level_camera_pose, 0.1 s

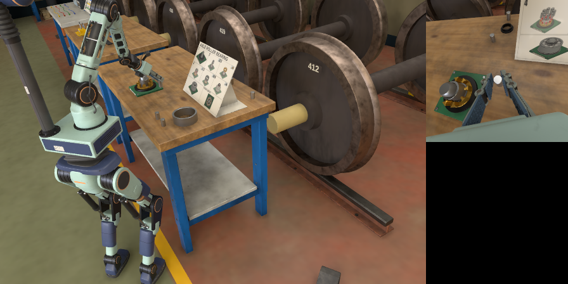R -390 773 1900, 43 71 56, 79 0 -61, 23. Base. Camera 1730, -5 55 84, 100 9 0
R403693725543571556579500439023 B500500500

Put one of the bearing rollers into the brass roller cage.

R396688735550571550571500429000
